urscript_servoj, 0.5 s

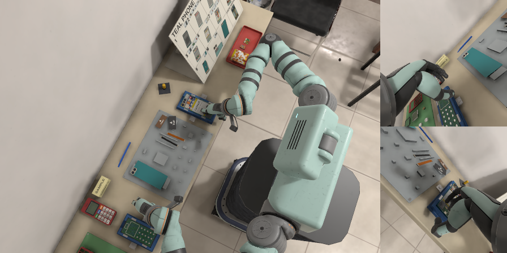R joints 65 56 -59 141 81 -118 126, 400 -120 27, -5 0 -100, 100 8 -5, 27, tips 13 11 91, 13 67 91, 5 36 62. L joints 67 99 -52 131 89 -72 80, 469 309 119, 0 0 -100, -100 0 0, 30, tips 12 -18 104, 20 -61 105, 5 -61 105. Torso joints 195. Base. Camera 307 298 1257, 13 -26 -96, -91 -42 0
servoj([1.1279, 0.9813, -1.0317, 2.4615, 1.4176, -2.0617, 2.1953]) # right
rq_move(168) # right
set_thumb([0.013, 0.011, 0.091]) # right
set_index([0.013, 0.067, 0.091]) # right
set_middle([0.005, 0.036, 0.062]) # right
servoj([1.1631, 1.7339, -0.9081, 2.2790, 1.5514, -1.2605, 1.4007]) # left
rq_move(159) # left
set_thumb([0.012, -0.018, 0.104]) # left
set_index([0.020, -0.061, 0.105]) # left
set_middle([0.005, -0.061, 0.105]) # left
set_torso([0.195])
set_base([0.000, 0.000, 0.0000])

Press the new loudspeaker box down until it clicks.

servoj([1.1529, 0.9612, -1.0817, 2.4684, 1.4436, -2.1521, 2.3596]) # right
rq_move(169) # right
servoj([1.1628, 1.7346, -0.9079, 2.2793, 1.5515, -1.2594, 1.4003]) # left
rq_move(158) # left
set_thumb([0.013, -0.018, 0.104]) # left
set_index([0.020, -0.062, 0.105]) # left
set_base([0.000, 0.000, 0.0002])
